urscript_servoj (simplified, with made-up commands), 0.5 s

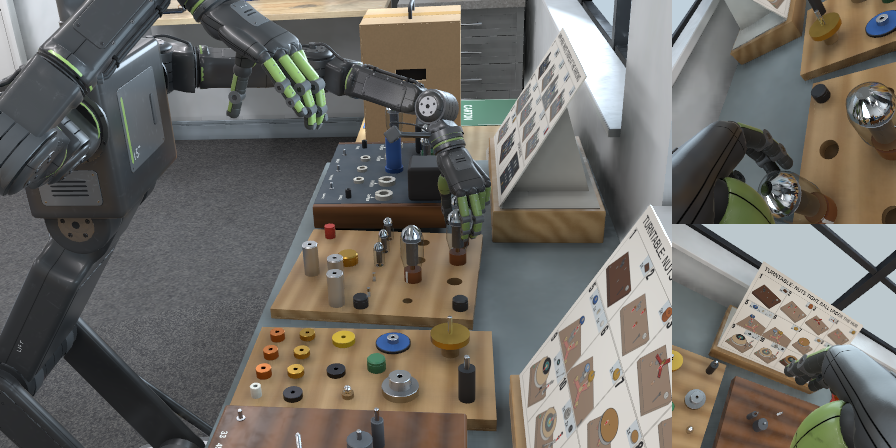R joints 130 65 -84 106 -93 105 -128, 422 -338 453, -1 0 -100, 97 -26 -1, 96, tips 15 -12 123, 21 106 124, 4 106 125, -13 107 122, -28 104 102. L joints 83 22 -93 53 111 -50 -39, 639 83 96, 0 0 -100, -49 87 0, 57, tips 15 -11 124, 24 -83 126, 6 -82 125, -10 -40 66, -22 -40 59. Torso joints 438. Base. Camera 650 -1253 735, -16 89 -42, 99 14 -7
right: servoj([2.2656, 1.1370, -1.4605, 1.8436, -1.6188, 1.8303, -2.2420])
right: rq_move(0)
right: set_thumb([0.015, -0.012, 0.123])
right: set_index([0.021, 0.106, 0.124])
right: set_middle([0.004, 0.106, 0.125])
right: set_ring([-0.013, 0.107, 0.122])
right: set_little([-0.028, 0.104, 0.102])
left: servoj([1.4447, 0.3773, -1.6287, 0.9222, 1.9295, -0.8644, -0.6753])
left: rq_move(104)
left: set_thumb([0.015, -0.011, 0.124])
left: set_index([0.024, -0.083, 0.126])
left: set_middle([0.006, -0.082, 0.125])
left: set_ring([-0.010, -0.040, 0.066])
left: set_little([-0.022, -0.040, 0.059])
set_torso([0.438])
set_base([0.000, 0.000, 0.0000])

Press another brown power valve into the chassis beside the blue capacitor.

left: servoj([1.4453, 0.3775, -1.6289, 0.9230, 1.9294, -0.8647, -0.6748])
left: rq_move(147)
left: set_thumb([0.015, -0.019, 0.124])
left: set_index([0.024, -0.073, 0.126])
left: set_middle([0.006, -0.073, 0.125])
set_base([0.000, 0.000, 0.0001])
